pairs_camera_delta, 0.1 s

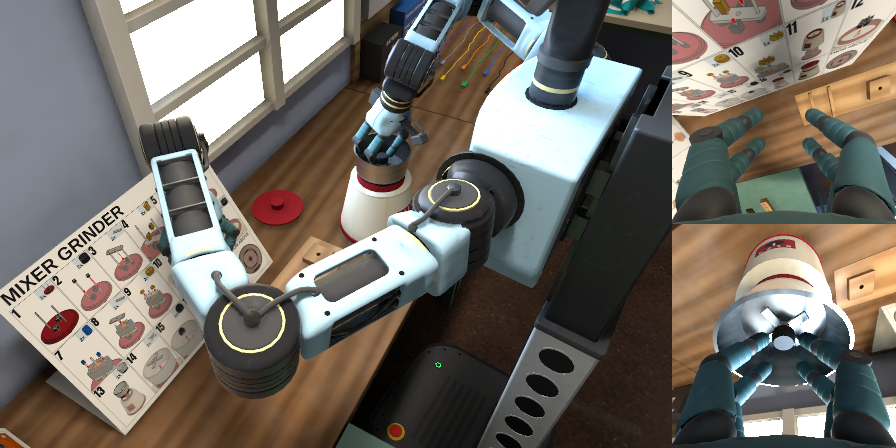R 83 -151 1025, -18 52 83, -76 46 -45, 29, tips 19 -22 131, 19 23 131, -19 22 131, -19 -22 131. L -215 53 820, 1 71 70, 76 -47 46, 43, tips 19 30 131, 19 -30 131, -19 -29 131, -19 30 131. Base. Camera 815, 0 -71 -70

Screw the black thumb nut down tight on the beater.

R: position x=+0 y=+0 z=+1 rotation rx=+0.0 ry=+0.4 rz=+0.3 grip=-5 thumb thumb_x=+0 thumb_y=+5 thumb_z=+0 index index_x=+0 index_y=-4 index_z=+0 middle middle_x=+0 middle_y=-5 middle_z=+0 ring ring_x=+0 ring_y=+4 ring_z=+0 | L: position x=+0 y=+0 z=+0 grip=+1 thumb thumb_x=+0 thumb_y=+0 thumb_z=+0 index index_x=+0 index_y=+0 index_z=+0 middle middle_x=+0 middle_y=+1 middle_z=+0 ring ring_x=+0 ring_y=+0 ring_z=+0 | base forward=+0 left=+0 turn_left=+0.0
